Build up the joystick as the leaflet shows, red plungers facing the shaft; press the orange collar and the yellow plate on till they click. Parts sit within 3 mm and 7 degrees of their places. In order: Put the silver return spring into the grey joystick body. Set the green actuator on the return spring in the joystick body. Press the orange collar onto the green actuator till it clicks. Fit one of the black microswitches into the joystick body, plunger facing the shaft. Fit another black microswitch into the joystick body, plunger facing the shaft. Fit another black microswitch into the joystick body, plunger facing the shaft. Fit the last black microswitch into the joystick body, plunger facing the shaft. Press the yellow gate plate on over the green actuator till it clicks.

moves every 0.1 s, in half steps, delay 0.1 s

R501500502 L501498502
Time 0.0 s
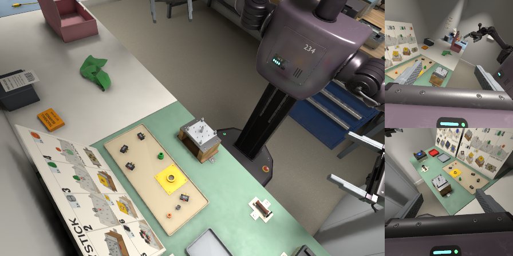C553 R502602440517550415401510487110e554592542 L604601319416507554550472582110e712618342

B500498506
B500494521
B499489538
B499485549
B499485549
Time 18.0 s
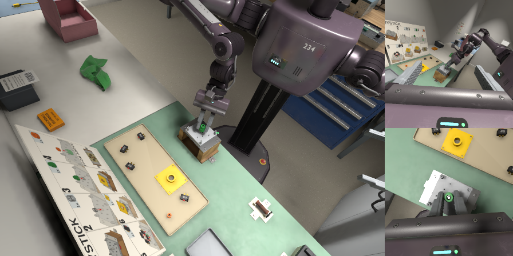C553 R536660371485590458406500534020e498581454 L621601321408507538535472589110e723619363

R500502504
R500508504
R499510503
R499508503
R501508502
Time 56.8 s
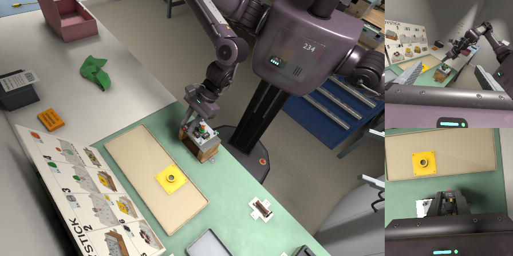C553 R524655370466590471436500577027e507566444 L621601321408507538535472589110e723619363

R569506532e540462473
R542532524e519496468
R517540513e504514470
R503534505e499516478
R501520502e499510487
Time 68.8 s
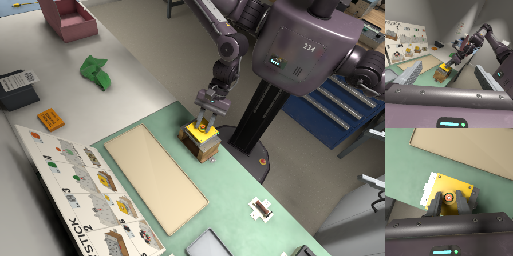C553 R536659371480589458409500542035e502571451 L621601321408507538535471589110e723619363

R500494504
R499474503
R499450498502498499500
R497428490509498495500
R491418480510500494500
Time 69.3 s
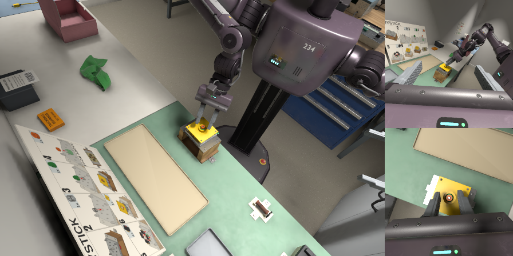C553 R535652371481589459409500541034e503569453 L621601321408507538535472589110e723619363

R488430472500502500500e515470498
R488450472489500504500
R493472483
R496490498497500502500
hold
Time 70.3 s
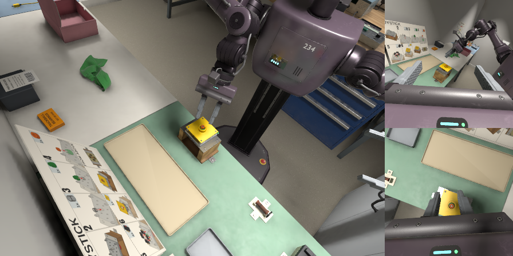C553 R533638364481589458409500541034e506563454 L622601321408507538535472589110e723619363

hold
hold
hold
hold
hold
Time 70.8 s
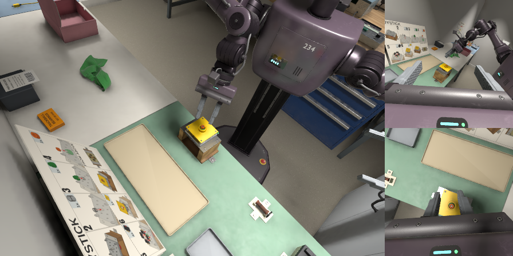C553 R533638364481589458409500541034e506563454 L621601321408507538535471589110e723619363

done
